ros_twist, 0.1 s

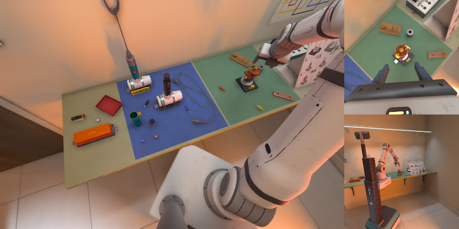R 663 41 226, 44 4 -90, 9 -100 0, 70. Base. Head 28 63. Camera -20 179 739, 40 21 -89, 47 -88 0

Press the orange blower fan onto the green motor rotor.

finished: true
